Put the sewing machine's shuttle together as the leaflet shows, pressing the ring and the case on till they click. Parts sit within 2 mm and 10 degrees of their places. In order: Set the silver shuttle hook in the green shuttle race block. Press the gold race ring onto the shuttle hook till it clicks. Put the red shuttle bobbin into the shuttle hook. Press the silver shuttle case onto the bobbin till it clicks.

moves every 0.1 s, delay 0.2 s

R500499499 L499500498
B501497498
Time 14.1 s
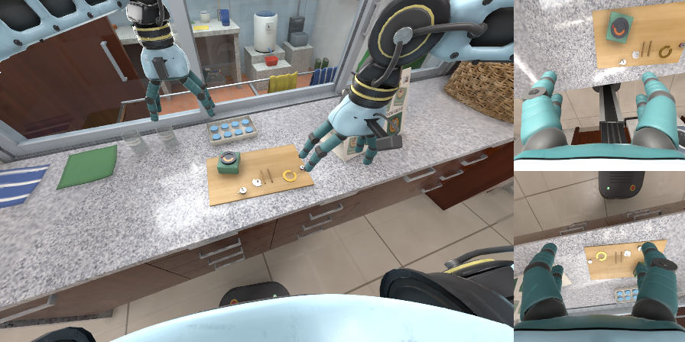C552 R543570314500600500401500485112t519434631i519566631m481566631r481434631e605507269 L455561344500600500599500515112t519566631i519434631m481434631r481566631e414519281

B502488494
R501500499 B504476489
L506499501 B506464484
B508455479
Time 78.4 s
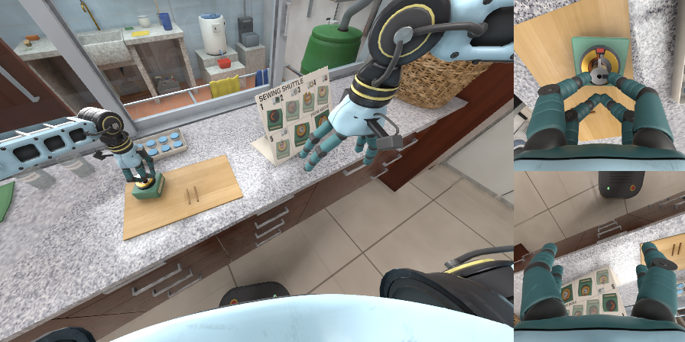C552 R543569314500600500401500485112t519434631i519566631m481566631r481434631e605507269 L402623340500600499486501599019t518517630i519482630m481496631r481507631e387547268

L499500498501501500500
L499500497505501500500
L499500496510501501500
L500502495513500502500
L501503494513500502500
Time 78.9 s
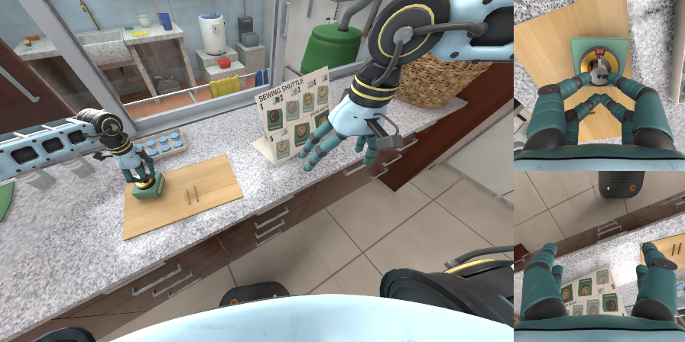C552 R543569314500600500401500485112t519434631i519566631m481566631r481434631e605507269 L402623340500600503487497599019t518517630i519482630m481496631r481507631e386547267

L501503495510500501500
L501503497
L501502500
L501502501
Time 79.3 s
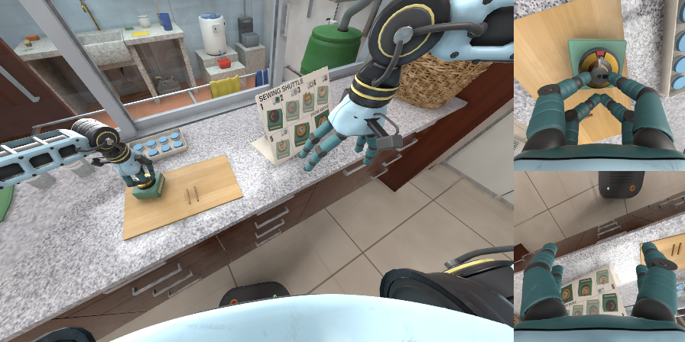C552 R543569314500600500401500485112t519434631i519566631m481566631r481434631e605507269 L402624339497599515487485598019t518517630i519482630m481496631r481507631e382548260

L501501502
L500500502
L500501501497500499500
L500501501494500499500
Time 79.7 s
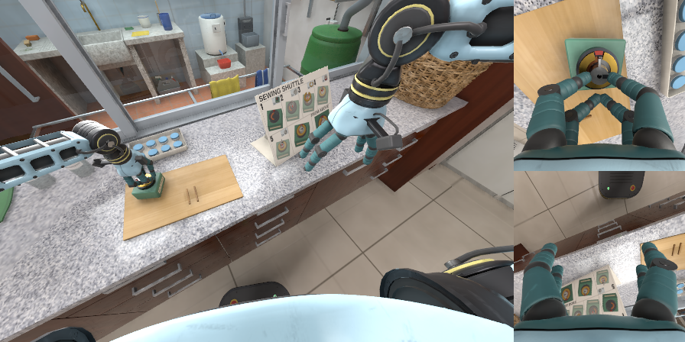C552 R543569314500600500401500485112t519434631i519566631m481566631r481434631e605507269 L402625339498599517487483598019t518517630i519482630m481496631r481507631e381548260

L500502501491500499500
L500502500490500499500
L501502500490500499500
L501501500491500499500
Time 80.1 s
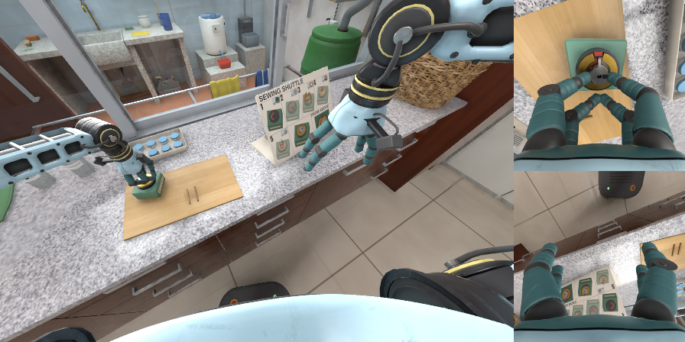C552 R543569314500600500401500485112t519434631i519566631m481566631r481434631e605507269 L402626340499599511487489598019t518517630i519482630m481496631r481507631e383548263

hold
L501500499497500500500
hold
hold
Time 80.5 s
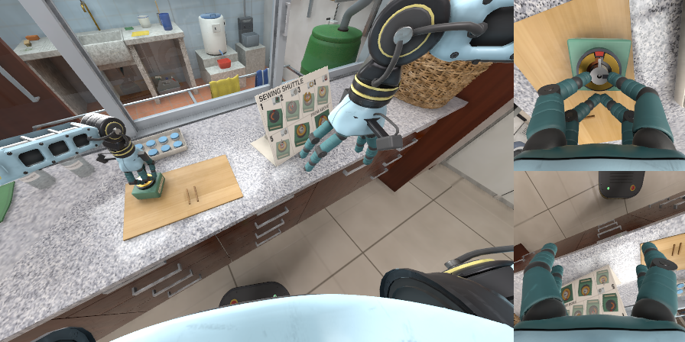C552 R543569314500600500401500485112t519434631i519566631m481566631r481434631e605507269 L402627340500600500487500599019t518517630i519482630m481496631r481507631e386549268

hold
Lt500495499i500507498m500509496r500492497
Lt500501500i500501500m500501500r500501500
Lt500502500i500498500m500498500r500502500
Lt500504500i500496500m500496500r500504500
Lt500507500i500492500m500487500r500512500
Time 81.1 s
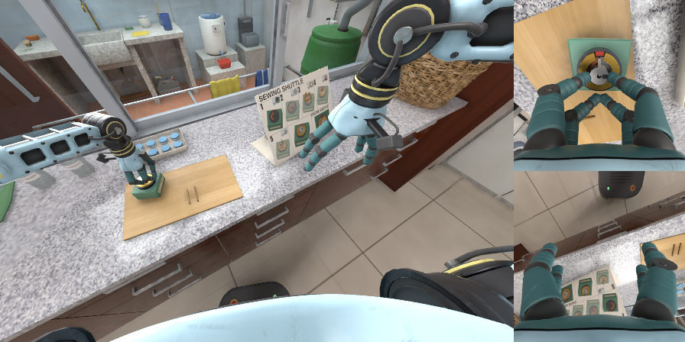C552 R543569314500600500401500485112t519434631i519566631m481566631r481434631e605507269 L402627340500600500487500599020t518518631i519482631m481496631r481508631e387549268

Lt500509500i500491500m500483499r500513499
Lt500509500i500491500
Lt500507500i500493500
L500499499t500499501i500502501m500496500r500502500
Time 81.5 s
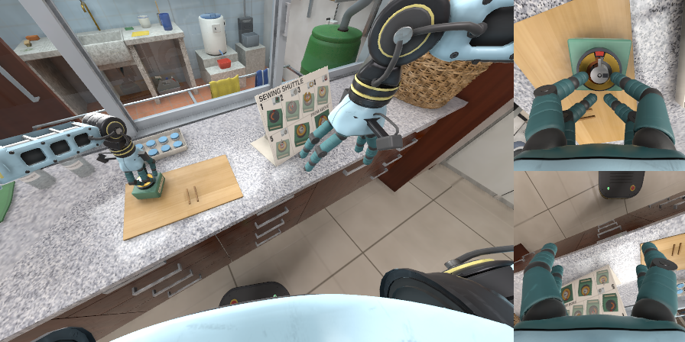C552 R543569314500600500401500485112t519434631i519566631m481566631r481434631e605507269 L402627340500600500487500599032t518524631i519476631m481486632r481517631e387549268

hold
L500498498t500496500i500504500
L500497498t500497500i500501500m500501500
L499497499t500495499i500509498m500509498r500492498
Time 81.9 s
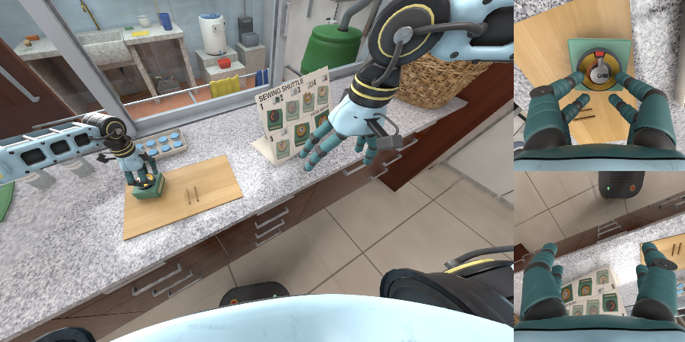C552 R543569314500600500401500485112t519434631i519566631m481566631r481434631e605507269 L402627340500600500487500599039t518528631i519473631m481478631r481522631e387549268

L499496499t500494499i500510498m500510498r500491498
Lt500493498i500512497m500510497r500490497
Lt500500501i500499500m500495501r500505501
Lt500502501i500496502m500492502
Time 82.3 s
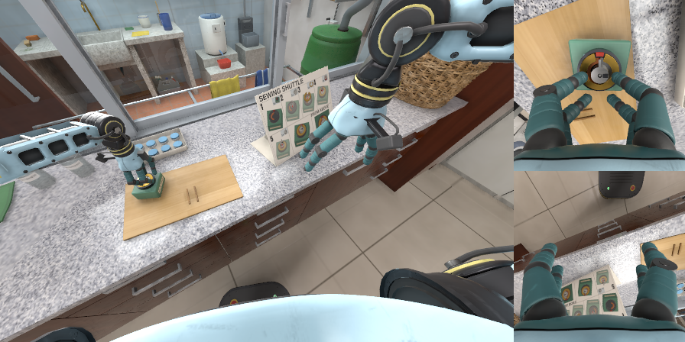C552 R543569314500600500401500485112t519434631i519566631m481566631r481434631e605507269 L402626340500600500487500599028t518523631i519479630m481483630r481518630e386549268

Lt500498501i500501502m500500502r500500502
Lt500495500i500502501m500503501r500498501
Li500505500
Lt500495500i500505500m500505500r500496500
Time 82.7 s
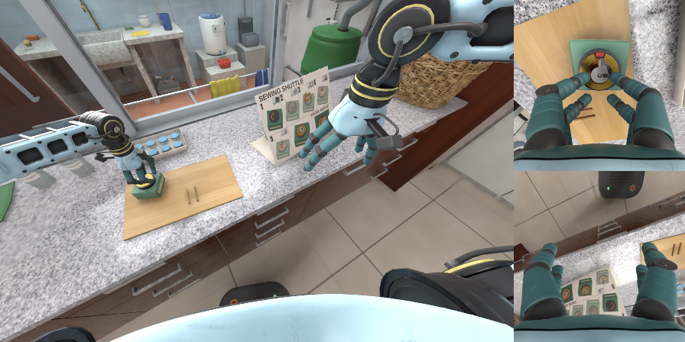C552 R543569314500600500401500485112t519434631i519566631m481566631r481434631e605507269 L402626340500600500487500599026t518521631i519480631m481480631r481520630e386549268

Lt500495500i500505500m500505500r500496500
Lt500501500i500499500m500505500r500496500
Lt500501500i500499500m500505500r500496500
Lm500505500r500496500
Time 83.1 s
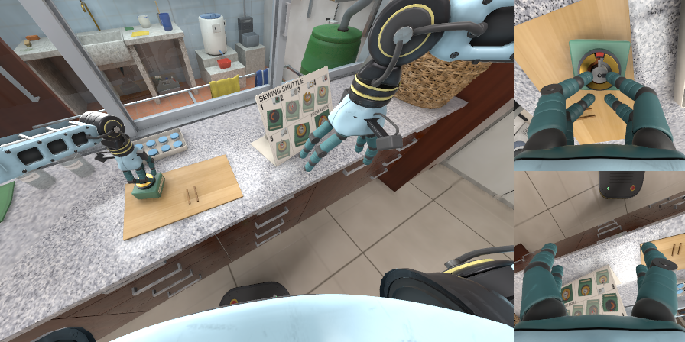C552 R543569314500600500401500485112t519434631i519566631m481566631r481434631e605507269 L402626340500600500487500599016t518516631i519484631m481487631r481515631e386548268

Lm500505500r500496500
Lm500505500r500496500
Lr500496500
Lr500496500
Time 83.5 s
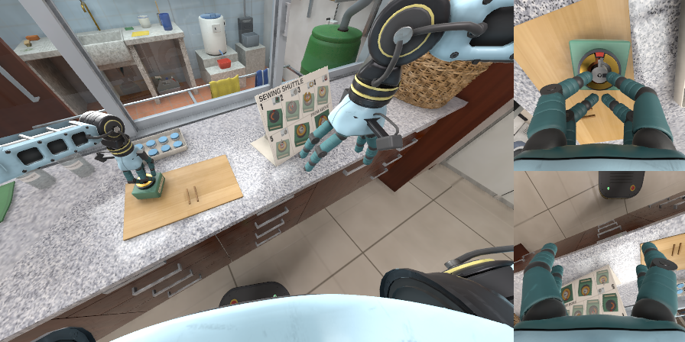C552 R543569314500600500401500485112t519434631i519566631m481566631r481434631e605507269 L402626340500600500487500599017t518517631i519483631m481491631r481511631e386549268

Lr500495500
Lt500494498i500509497m500509496r500493497
Li500510497r500493496
Lt500494498i500510497m500510495r500493496
Lt500495498i500508497m500510495r500491495
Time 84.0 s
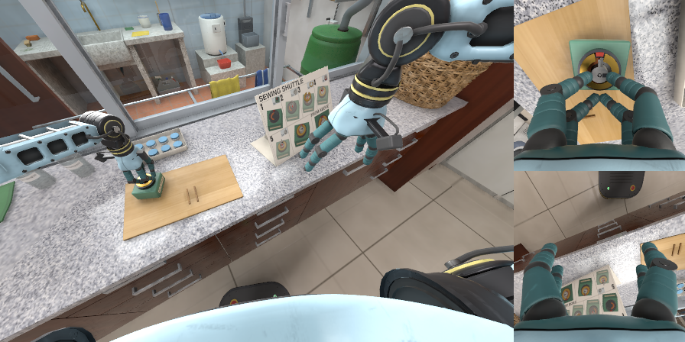C552 R543569314500600500401500485112t519434631i519566631m481566631r481434631e605507269 L402626340500600500487500599016t518516631i519484631m481494632r481507632e386549268

Li500507497m500511494r500490495
Lt500495498i500509497m500512494r500489495
Lt500494498i500510496m500514493r500487494
Lt500493497i500511495r500486493
L500502499t500492497i500512495m500516492r500485493
L500504499i500514494m500517491r500484492
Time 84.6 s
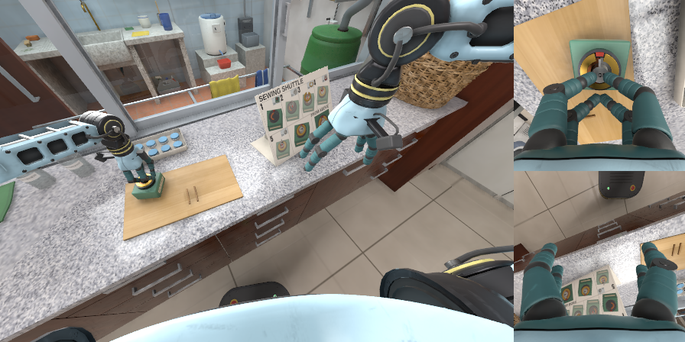C552 R543569314500600500401500485112t519434631i519566631m481566631r481434631e605507269 L402626340500600500487500599007t518512630i519489630m481496631r481507631e386548268

L500506499t500491496i500515493m500518490r500483491
L500508499t500490496i500516492m500519489r500481490
L500510499t500489495i500517491m500520488r500480489
L500511499t500488495i500518491m500521487r500479488
hold
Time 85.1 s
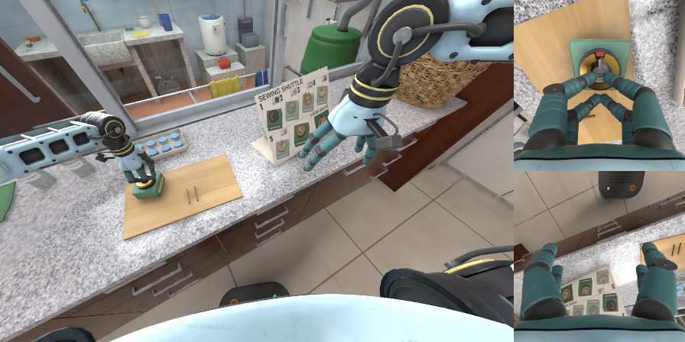C552 R543570314500600500401500485112t519434631i519566631m481566631r481434631e604507270 L401626340499600500487500599007t518513629i519489630m481496631r481507631e386549269

hold
L500506499
L499503499
L499500499
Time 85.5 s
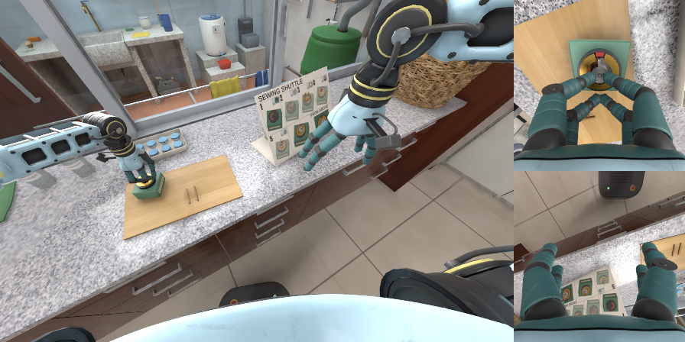C552 R543570315500600500401500485112t519434631i519566631m481566631r481434631e604507271 L401626341499600500487499599008t519512629i519488629m481496631r481507630e386549270

L500498499
L500497499
L500496499
hold
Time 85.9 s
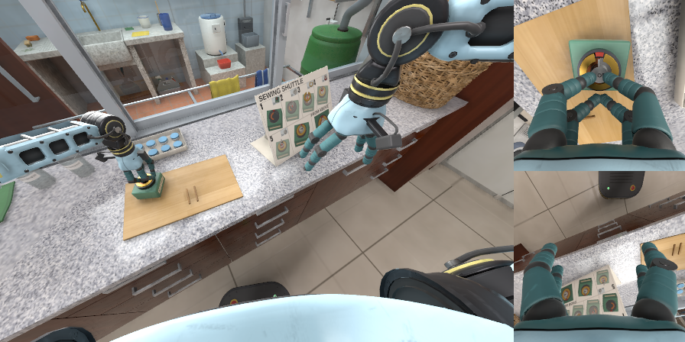C552 R543569314500600500401500485112t519434631i519566631m481566631r481434631e605507269 L402626340499600500487500599008t519512629i519488629m481496631r481507630e387549268

hold
Li500519491m500521488
Lt500493497i500513494m500513492r500487493
Lt500502500i500501499m500496498r500502498
Lt500507501i500492501m500485500r500512500
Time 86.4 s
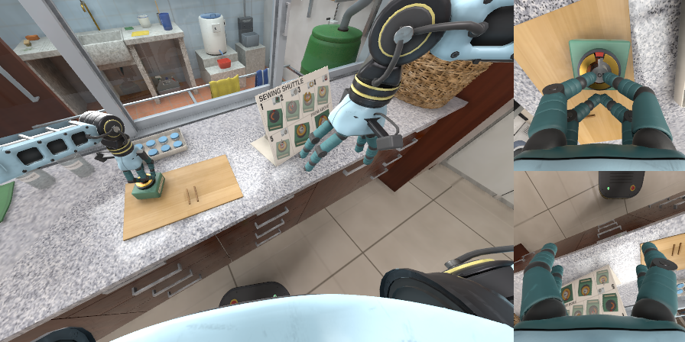C552 R543569314500600500401500485112t519434631i519566631m481566631r481434631e605507269 L402626340500600500487500599007t518512630i519488630m481496631r481507630e386549268

Lt500509502i500491502m500484501r500513501
Lt500507502i500491502
Lt500503501i500495501
Li500498500
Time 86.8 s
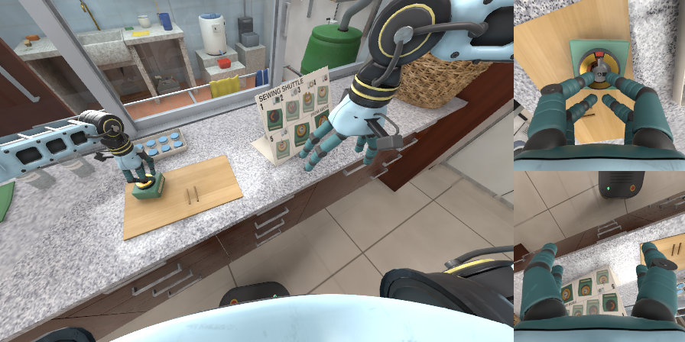C552 R543569314500600500401500485112t519434631i519566631m481566631r481434631e605507269 L402625340500600500487500599013t518515630i519486630m481490630r481512630e386548268

hold
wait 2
L500497498
L500495498
L501492499
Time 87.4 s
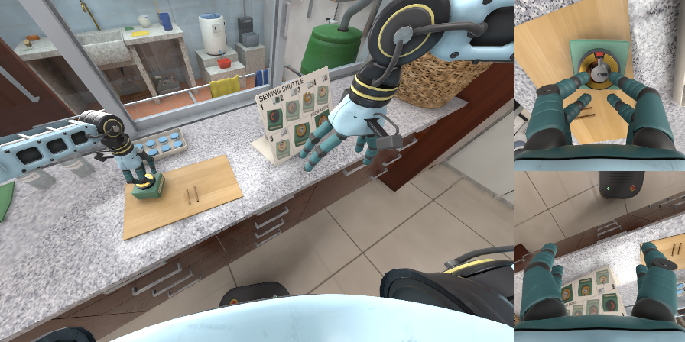C552 R543569314500600500401500485112t519434631i519566631m481566631r481434631e605507269 L402625340500600500487500599024t518520631i519480631m481480631r481520631e386548268

L501490499t500506500i500495500m500494500r500506500
L500488499t500517500i500483500m500483500r500518500
L500486499t500528500i500472500m500471500r500529500
L500479498t500536500i500463500m500464500r500537500
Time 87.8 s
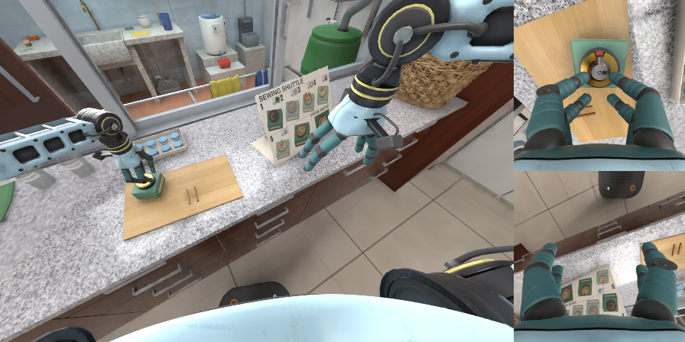C552 R543569314500600500401500485112t519434631i519566631m481566631r481434631e605507269 L402624340500600500487500599025t518520631i519479631m481480631r481520631e386548267

L501470497t500531500i500468500m500468500r500533500
L501461494t500519499i500478499m500478499r500522499e498483494
L502455492t500508499
L502456489
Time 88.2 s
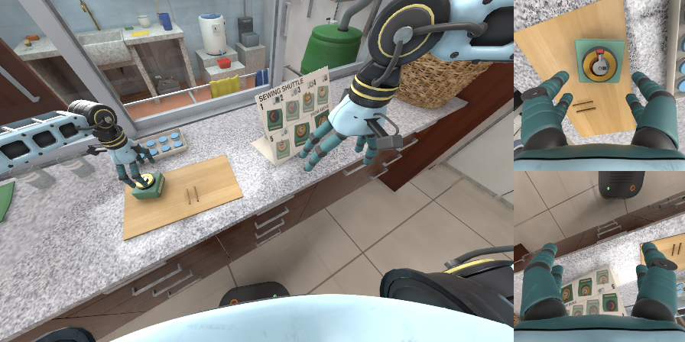C552 R543569314500600500401500485112t519434631i519566631m481566631r481434631e605507269 L401618340500600500487500599086t518553632i519450632m481450632r481550632e385546266

L502461488
L502471489
L501480492
L501489495
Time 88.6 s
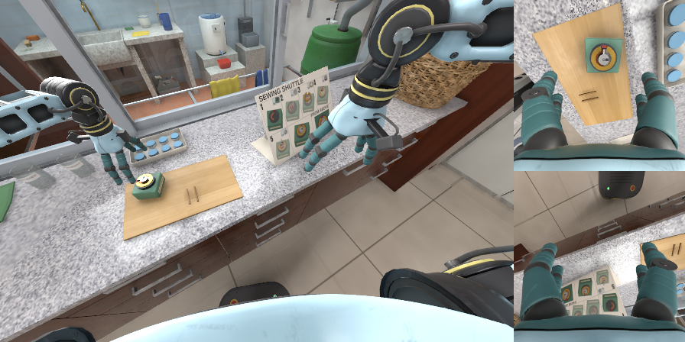C552 R543570314500600500401500485112t519434631i519566631m481566631r481434631e605507269 L402602337500600501487499599112t518566631i519434631m481434631r481566631e384540262

hold
hold
hold
hold
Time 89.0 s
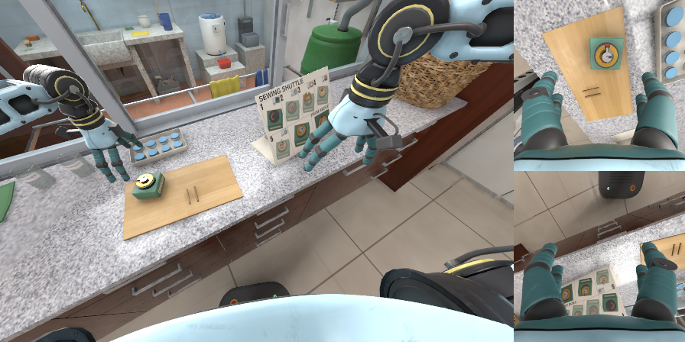C552 R543570314500600500401500485112t519434631i519566631m481566631r481434631e605507269 L402597335500600500487500599112t518566631i519434631m481434631r481566631e383539261

hold
hold
hold
hold
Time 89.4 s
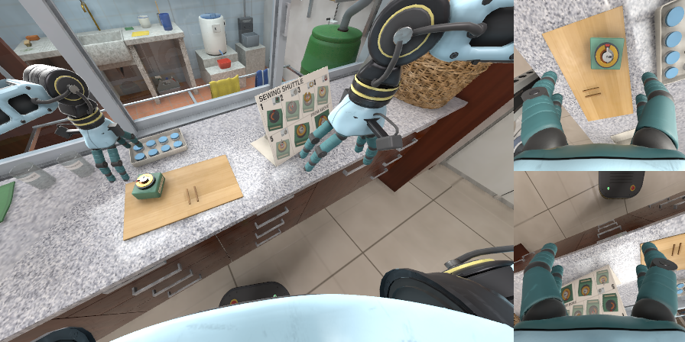C552 R543570314500600500401500485112t519434631i519566631m481566631r481434631e605507269 L402597335500600500487500599112t518566631i519434631m481434631r481566631e383539261

hold
hold
hold
hold
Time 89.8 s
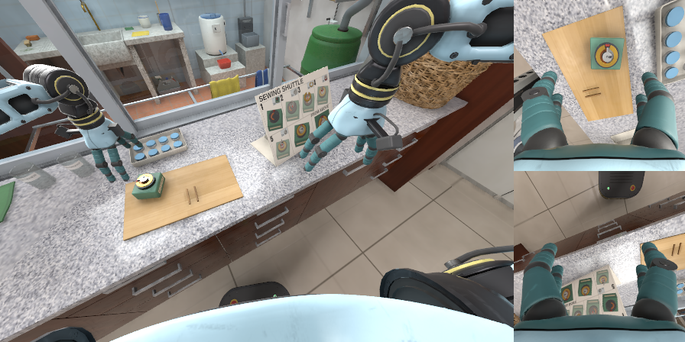C552 R543570314500600500401500485112t519434631i519566631m481566631r481434631e605507269 L402597335500600500487500599112t518566631i519434631m481434631r481566631e383539261

done
